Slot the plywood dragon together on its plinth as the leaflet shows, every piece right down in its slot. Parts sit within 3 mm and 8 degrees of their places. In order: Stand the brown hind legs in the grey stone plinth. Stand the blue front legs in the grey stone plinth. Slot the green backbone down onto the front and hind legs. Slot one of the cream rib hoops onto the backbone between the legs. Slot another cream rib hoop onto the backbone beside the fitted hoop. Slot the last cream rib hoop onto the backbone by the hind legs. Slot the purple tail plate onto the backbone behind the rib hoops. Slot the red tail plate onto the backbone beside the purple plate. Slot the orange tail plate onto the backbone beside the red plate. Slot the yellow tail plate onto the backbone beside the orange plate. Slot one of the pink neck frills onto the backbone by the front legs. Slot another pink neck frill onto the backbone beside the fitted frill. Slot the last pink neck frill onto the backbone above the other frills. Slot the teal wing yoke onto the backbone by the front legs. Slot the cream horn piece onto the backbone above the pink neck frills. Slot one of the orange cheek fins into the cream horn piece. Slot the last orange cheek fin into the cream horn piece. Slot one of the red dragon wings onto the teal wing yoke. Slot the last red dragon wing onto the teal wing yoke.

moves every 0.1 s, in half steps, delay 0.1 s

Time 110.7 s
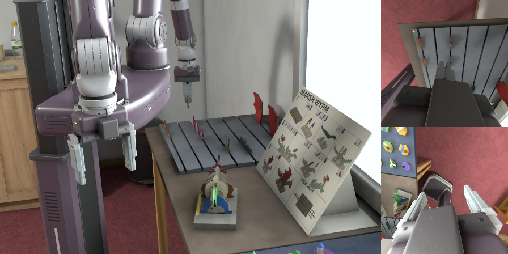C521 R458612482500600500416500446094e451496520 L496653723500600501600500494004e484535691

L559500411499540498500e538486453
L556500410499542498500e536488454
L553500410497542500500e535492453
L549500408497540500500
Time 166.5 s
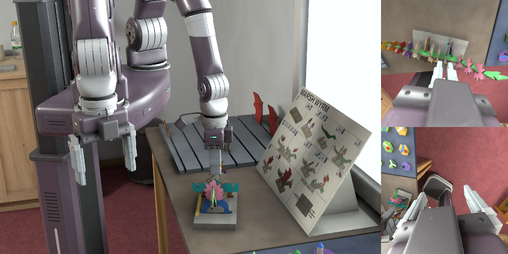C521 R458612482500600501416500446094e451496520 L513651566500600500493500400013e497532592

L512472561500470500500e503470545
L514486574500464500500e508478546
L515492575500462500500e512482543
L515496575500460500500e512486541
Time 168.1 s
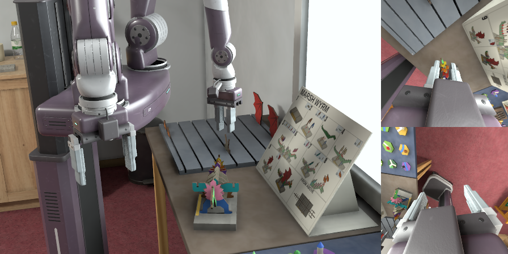C521 R458612482500600501416500446094e450496520 L523645626500600499584499446026e506520629

L509500580501460502500
L509500580502462499500
L507500579502462499500
L506502580503460500500
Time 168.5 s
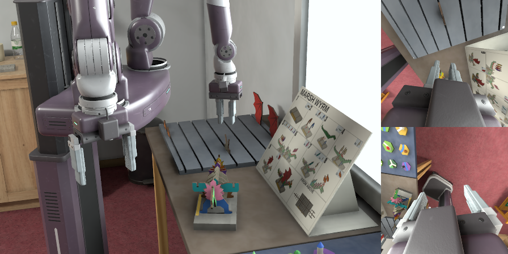C521 R458612482500600501416500446094e450496520 L524645642500600499596500473026e507520640

Re500498500 L505508578503460500500e501510549
L505516578502462499500
L506528577502462499500
L507550571501464502500
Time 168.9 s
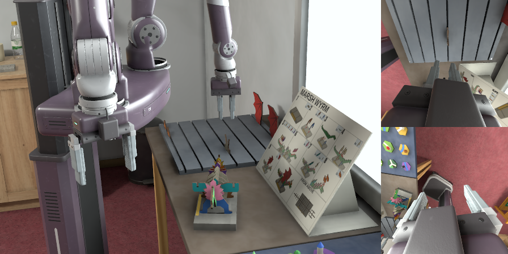C521 R458612482500600501416500446094e450496520 L526647657500600499600500501026e508522651

L506570563501470502500
L503574542502480499500
L501566522502490499500
Re500500500 L499538508e509538509
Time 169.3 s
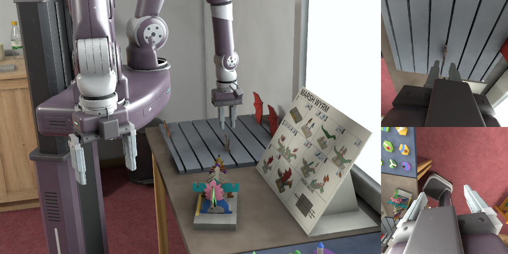C521 R458612483500600501416500446094e450496520 L527661668499600499598501520026e514533662

hold
hold
L500500500
L500502500
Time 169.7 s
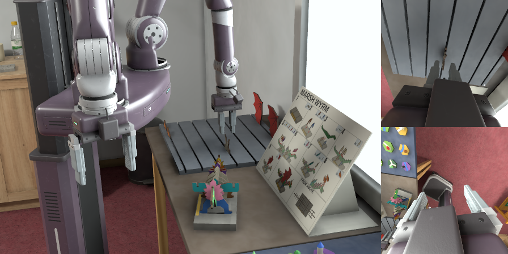C521 R458612482500600501416500446094e451496520 L526664668500600500598500520026e515538663

L500512500
Re499500498 L498522501e500522500
Re499500498 L498536501e500536500
Re499500498 L498542501e500542500
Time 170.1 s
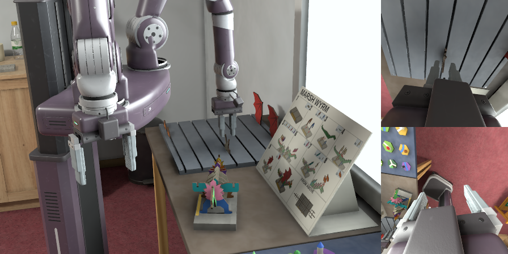C521 R458612482500600501416500446094e451496520 L527668669500600500598500520026e515541663

Re500500500 L499538498e500540500
L500528500e502530499
Re499502506 L500518500e496518498
Re500500503 L498508501e492510496
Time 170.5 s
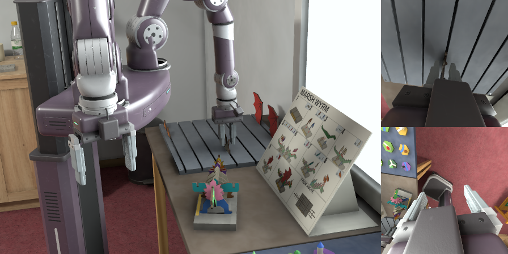C521 R458612482500600501416500446094e450496520 L526675668499600500598501520026e516549663

Le495504496
L498500501
L500500500
hold
hold
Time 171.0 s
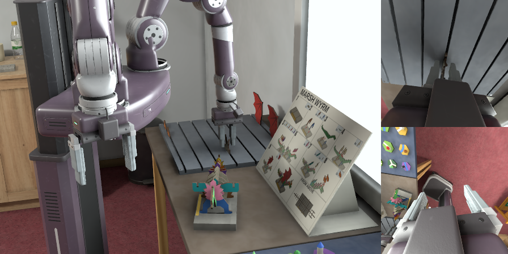C521 R458612482500600501416500446094e450496520 L526676668500600500598500520026e514550663

L500500500500500500474
hold
hold
hold
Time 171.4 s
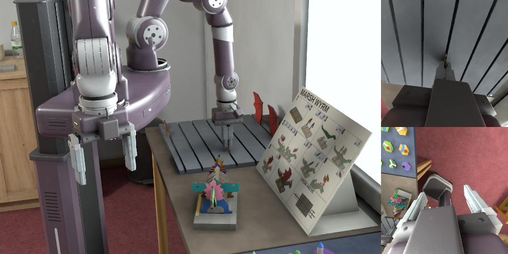C521 R458612482500600501416500446094e450496520 L526676668500600500598500520005e515550663

L498496501
L498478501
L500454500
L500428497e467438482
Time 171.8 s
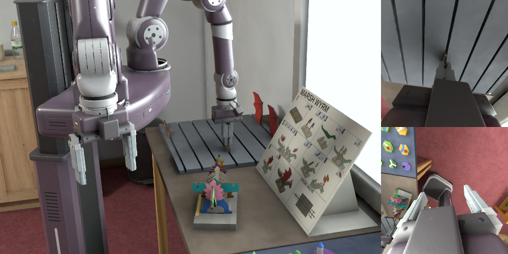C521 R458612482500600500416500446094e450496520 L526673668500600500598500520005e514548663

Re501498494 L498410494500502500500e461424477
L495400486500506500500
L496396478498508501500
Re500502500 L496398464500514503500e461414464
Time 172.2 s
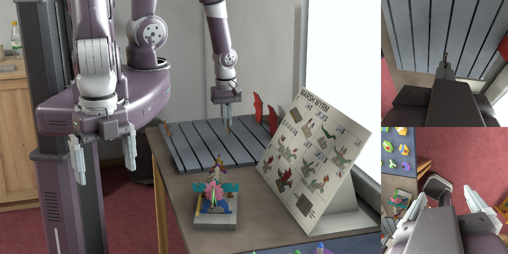C521 R458612482500600500416500446094e451496520 L526654666501600500598499518005e506533658

Re500502500 L495406449500520503500e473416460
Re500502500 L496424429498528501500e486428456
Re500502500 L494446413498534501500e493446453
Re500502500 L492470404498538501500e504464450
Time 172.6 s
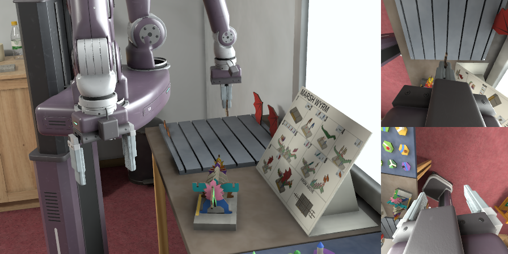C521 R458612482500600500416500446094e451496520 L526636654501600501600499501005e499515649

L491488403497538502500e507482448
L491498403496538501500e504494448
L490500401497540500500e499500447
L489500402497540500500e496504446
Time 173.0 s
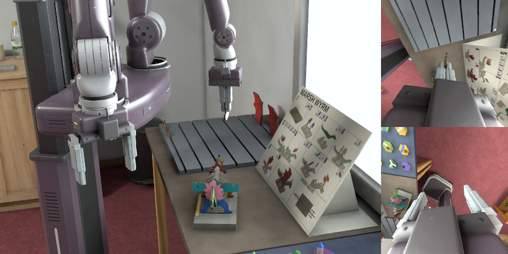C521 R458612482500600501416500446094e451496520 L524633634500600501596500473005e500510638

L487500403497538502500e494504447
L489500402497538502500e494506447
L489500402497538500500e494508447
L488498405497540500500
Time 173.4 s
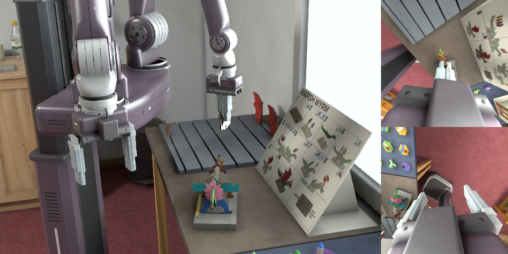C521 R458612482500600500416500446094e451496520 L522633614500600501585500448005e499511627

L487498403498540501500
L487500403497538502500
L486500402497538502500
L485500405498540501500
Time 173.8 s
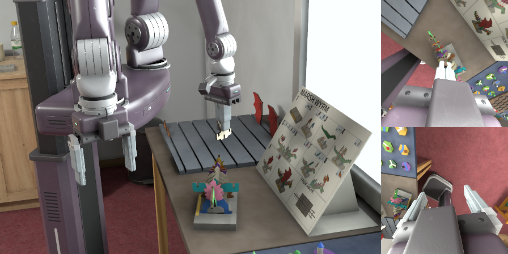C521 R458612482500600500416500446094e451496520 L519633594500600501567501426005e497513615

L484498406497540500500
L482498404497538500500
L482498404498538501500
L482500404498540501500
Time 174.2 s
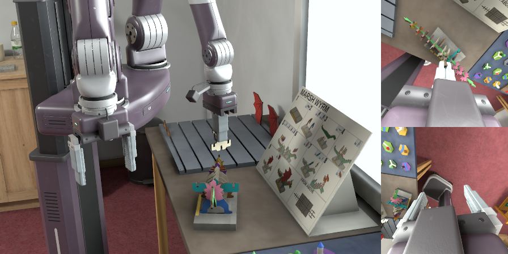C521 R458612482500600500416500446094e451496520 L516633573501600501544500410005e495516605

L484500406498538501500
L482500404498540501500
L482500407497540500500
L480504408497538500500
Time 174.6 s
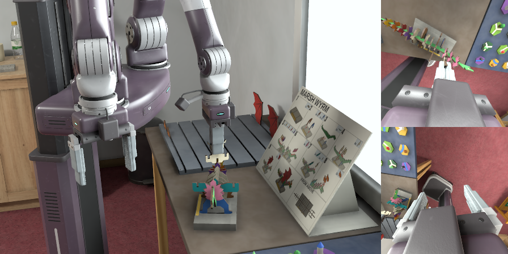C521 R458612482500600500416500446094e451496520 L513633553500600501517501401005e493521594

L482508414498534501500
L487514431498528501500
L489518451497522500500
L494512475
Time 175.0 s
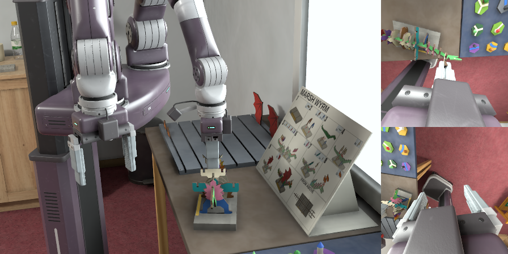C521 R458612482500600501416500446094e451496520 L510636537500600501494501400005e491529584

hold
hold
hold
L498506501501500502500
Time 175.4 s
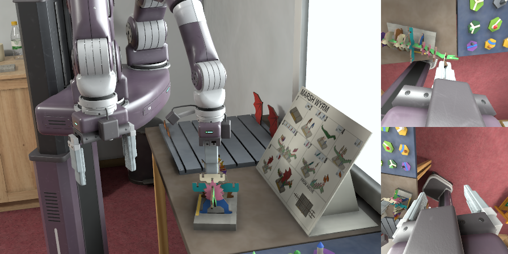C521 R458612482500600501416500446094e451496520 L510637535500600500491500400005e491531582

L497512500
L498514501
L498514501
L500514503
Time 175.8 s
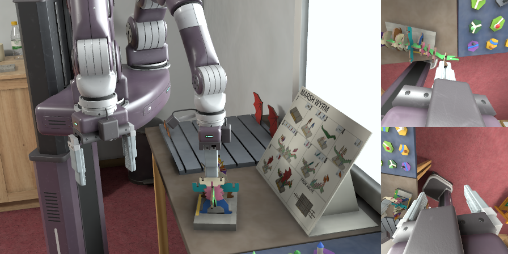C521 R458612482500600501416500446094e451496520 L509639535500600500491500400005e491533581

L500516503
L500516503
L498514501
L500512503
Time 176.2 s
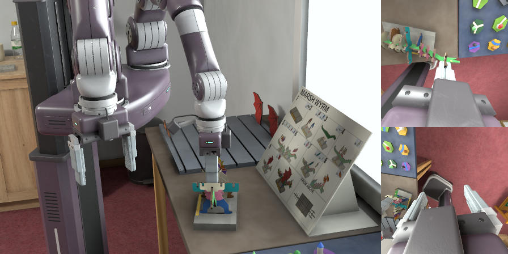C521 R458612482500600501416500446094e451496520 L509643535500600500491500400005e492535580

L500510503
L500508503
L500506503
L500504503
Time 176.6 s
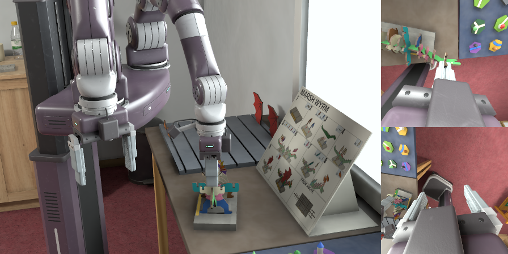C521 R458612482500600501416500446094e451496520 L510645535500600500491500400005e492537579

hold
hold
hold
L498498501502500499510
L498498501502500499508
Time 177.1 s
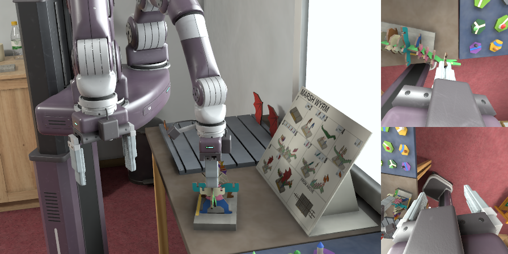C521 R458612482500600501416500446094e451496520 L510646535500600500491500400005e492537579

hold
L500498503
L500484503
L500458503
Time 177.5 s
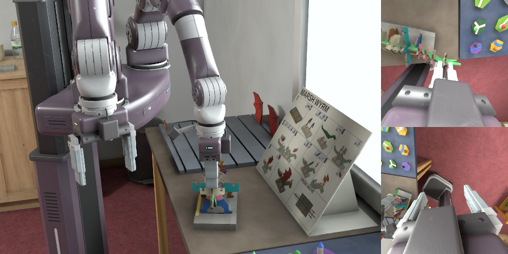C521 R458612482500600501416500446094e451496520 L509646535500600501491501400013e492538579

L501438504
L501436509
L510446525500504500500
L525462551500510500500
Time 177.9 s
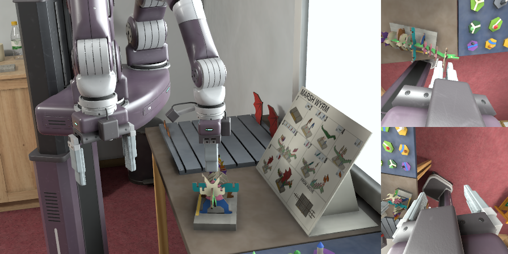C521 R458612482500600501416500446094e451496520 L510634536500600501491501400013e491530582

L539476578500514500500
L546486595500518500500
L548492604500520500500
L546498608500520500500
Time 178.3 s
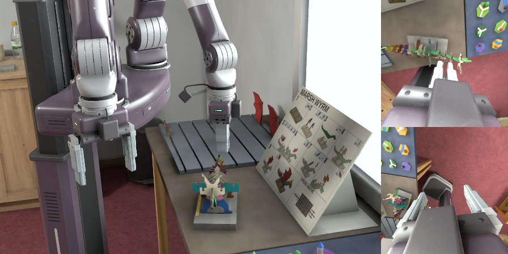C521 R458612482500600501416500446094e451496520 L518629552500600500479500402013e494522592

L544500609502520499513
L542500610502520499500
L541498611502520499500
L538500613503522500500
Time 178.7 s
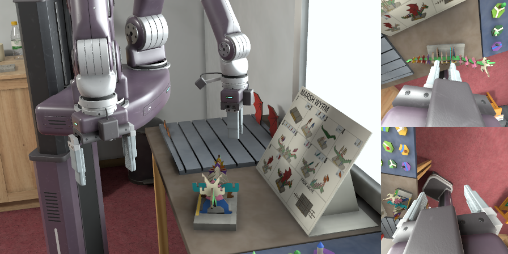C521 R458612482500600501416500446094e451496520 L527629575500600499465499406026e499516605

L533500614504522499500
L528500618503522498500
L520500616502522499500
L516500617502524499500
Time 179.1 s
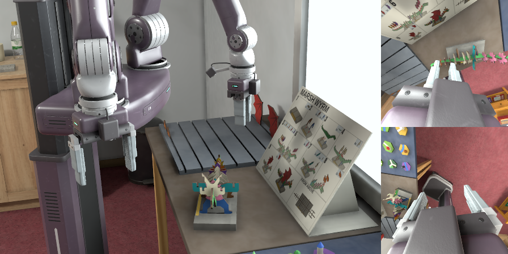C521 R458612482500600501416500446094e451496519 L534629598500600499451499413026e502513617

L507500619502524499500
L497500618504524499500
L487500618504524499500
L478502617503524500500
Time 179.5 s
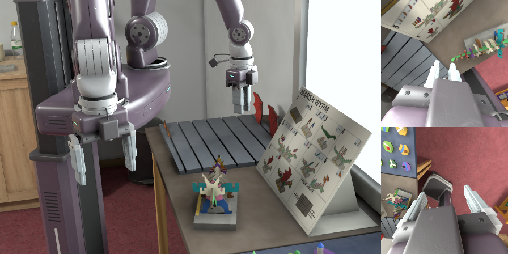C521 R458612482500600501416500446094e451496519 L535629623500600499436499423026e503510630

L470500615503524500500
L460500613503524500500
L451500610504524499500
L443502605504524499500
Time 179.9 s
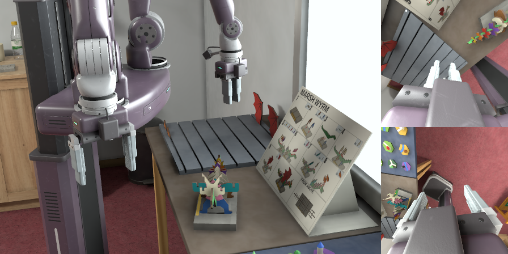C521 R458612482500600501416500446094e451496519 L528629646500600499424499435026e500508643

L438500602503522500500
L431500599503522500500
Re500502500 L426500596503522500500e474490553
Re500502500 L422500591504522502500e477490556
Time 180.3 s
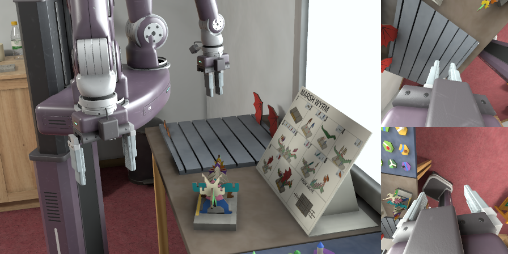C521 R458612482500600501416500446094e451496519 L515629666501600499414500449026e493507654

L420502590504520502500
L417502587504520502500
L415506584504520502500
L415516581502520503500
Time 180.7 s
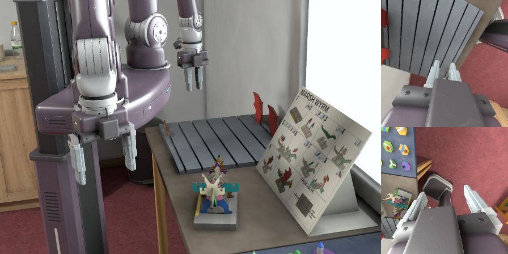C521 R458612482500600501416500446094e451496520 L498629684501600499407501462026e485506665

L418536574502518503500
L428560567502516503500
L441580555502514503500
Re500502500 L453596541502510503500e481586576
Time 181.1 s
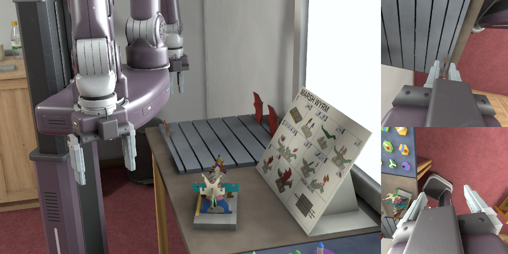C521 R458612482500600501416500446094e451496520 L482639698501600499403501474026e478512679

Re500502500 L467606529503508500500e486596567
L477608519e493600569
L487600512503502500500e496594567
L494590505e501584556
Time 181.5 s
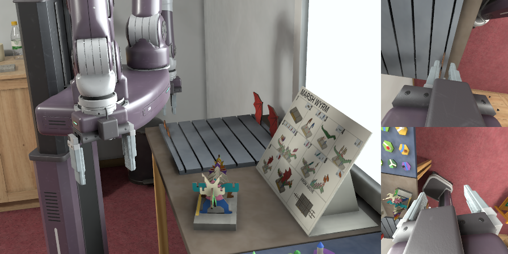C521 R458612483500600501416500446094e450496520 L476661704500600499402500479026e475531695

L500564503
L500530500
hold
hold
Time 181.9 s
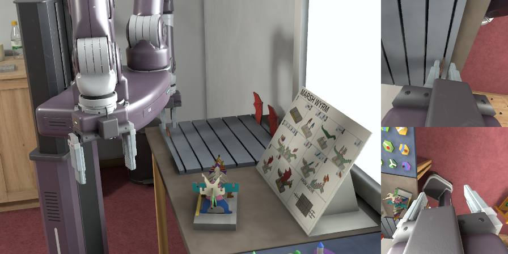C521 R458612483500600500416500446094e450496521 L475671705500600500402500479026e475544703

hold
hold
hold
L502500499
hold
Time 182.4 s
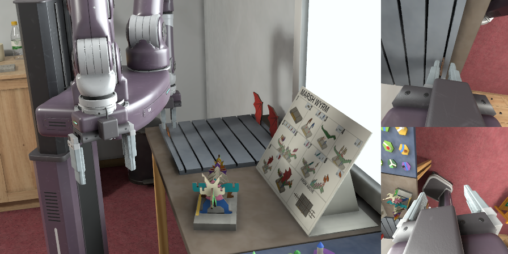C521 R458612483500600500416500446094e450496521 L475671704500600500402500479026e475544703

L502500499
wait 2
L502508499
L503520498498500501500
L503526498
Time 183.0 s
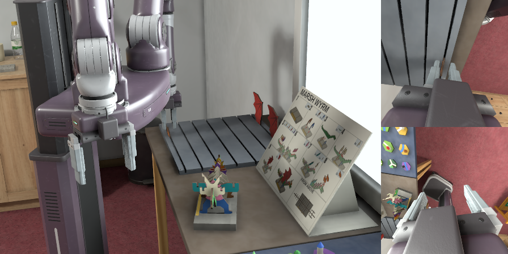C521 R458612483500600500416500446094e450496521 L476672704500600500402500479026e476545703

L503528500
L500524500
L500518500
L500510500
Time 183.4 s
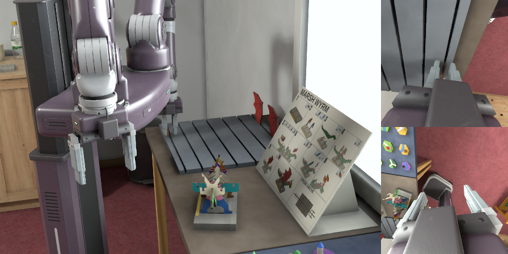C521 R458612483500600500416500446094e450496521 L476678704499600499402499479026e476551705

L500506497
hold
hold
L500498500500500500474
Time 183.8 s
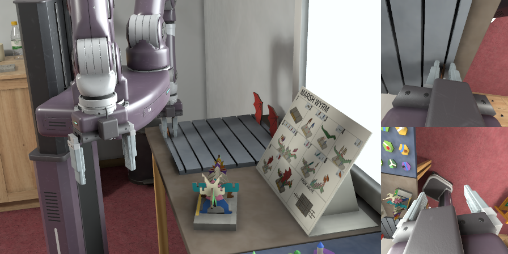C521 R458612483500600500416500446094e450496521 L476680704500600499402499479026e477553705

hold
hold
hold
L502496499
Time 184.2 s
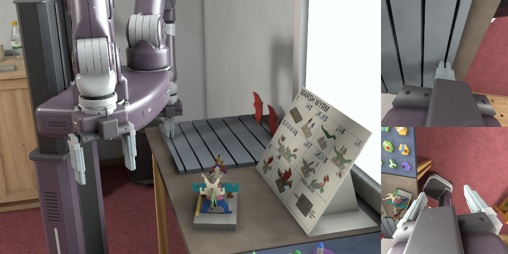C521 R458612483500600500416500446094e450496521 L476680704500600499402499479004e476552705

L502478499
L502454499
L502428499
L504410495
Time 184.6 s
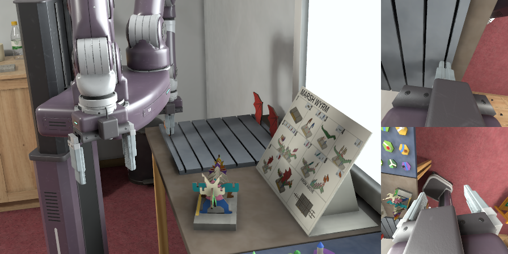C521 R458612483500600500416500446094e450496521 L476675704500600499402499479004e476548704

L509398491
L515394487499502498500
Re500498500 L522394482e511402447
L531396475e514406433
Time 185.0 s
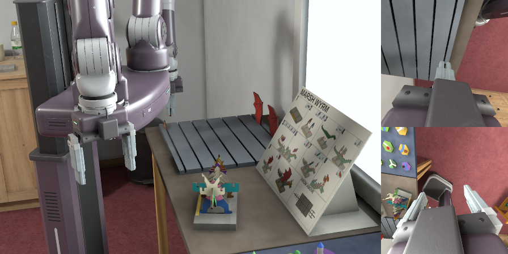C521 R458612483500600500416500446094e450496521 L478655703500600500402500480004e477528695

L543408464498502501500e519420417
L556420452498504501500
L568442441499504498500
L578462431499504498500
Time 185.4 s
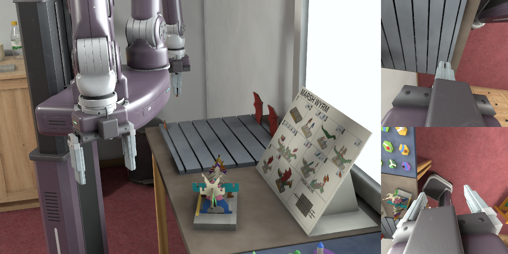C521 R458612482500600500416500446094e450496520 L486635696499600500402499481004e481510678

L582482426499504498500
L584494422499504498500
L580500420496504498500
L578500417496506498500
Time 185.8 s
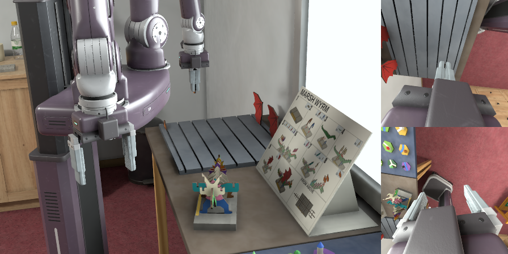C521 R458612482500600500416500446094e450496520 L503630681499600501401499484004e490506665

L578498414
L574498412498504497500
L568500409496506498500
L565500406496506498500
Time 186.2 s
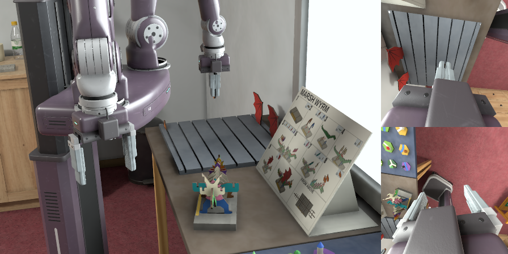C521 R458612482500600500416500446094e450496520 L519630664499600501401500487004e499506654

L561498404497504500500
L556500400497504500500
L548500396497506500500
L541498394496506498500
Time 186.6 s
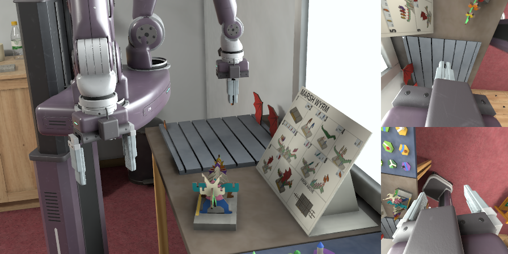C521 R458612482500600500416500446094e450496520 L531630644499600501400499491004e506508642

L533498392496506498500
L526500390497506500500
L518500388497504500500
L510500387497504500500
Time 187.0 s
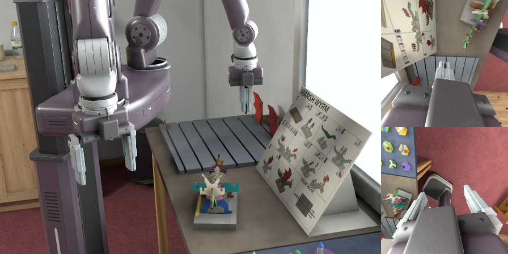C521 R458612482500600500416500446094e450496520 L539630622500600501400500495004e509510629

L501498388497506500500
L495498387497506500500
L486500389497504500500
L482500387496504501500
